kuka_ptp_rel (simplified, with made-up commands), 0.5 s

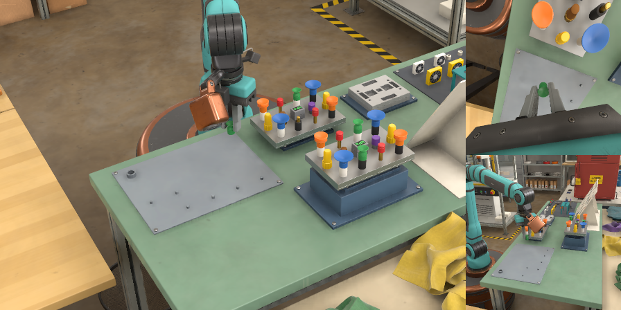R joints 2 0 102 0 78 32, 654 -22 86, 0 -1 -100, 56 83 -1, 20. Camera 2078 -114 1068, -80 5 -60, 11 99 -6

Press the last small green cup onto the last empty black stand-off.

PTP_REL {A1 -10.39, A2 -0.59, A3 -3.36, A4 -0.01, A5 4.22, A6 12.91}
GRIP(10.3)
